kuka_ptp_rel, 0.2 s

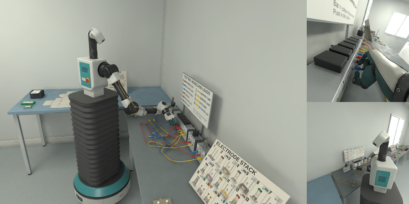R joints 6 30 69 -31 -91 133, 327 -633 46, 11 -53 -84, -63 -70 35, 11, tips 16 28 106, 18 65 107, 6 44 68, -10 42 59, -22 41 55. Torso joints 418. Base. Camera -977 -1381 846, 74 57 -37, 62 -78 4

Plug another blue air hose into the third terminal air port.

PTP_REL {A1 -0.37, A2 0.11, A3 2.05, A4 0.13, A5 -1.55, A6 -0.77}
GRIP(9.8)
SET_index({index_x 0.7, index_y -1.8, index_z -0.9})
SET_middle({middle_x 0.0, middle_y 0.0, middle_z 5.6})
SET_ring({ring_x 0.0, ring_y -2.8, ring_z 1.8})
SET_little({little_x 0.0, little_y -1.1, little_z 0.4})
SET_base({forward -0.2, left 0.2, turn_left -0.04})
